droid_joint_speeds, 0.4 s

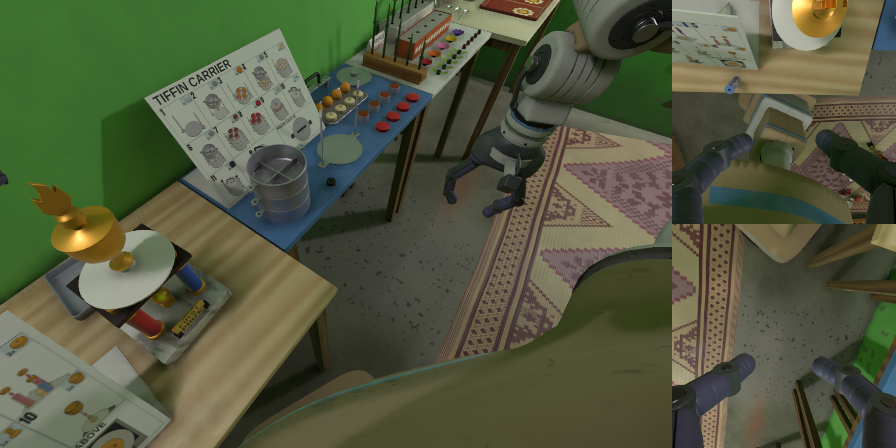R joints 133 77 -124 134 -84 10 107, 270 -403 221, 6 7 -100, 79 61 9, 45, tips 0 -31 146, 0 31 147. L joints 152 7 -128 84 -72 73 -84, 344 149 461, -15 -9 -98, 50 -87 0, 50, tips 0 33 146, 0 -33 147. Torso joints 514. Base. Camera 84 -37 624, 52 -28 -81, -48 -88 0

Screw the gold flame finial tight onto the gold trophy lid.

done
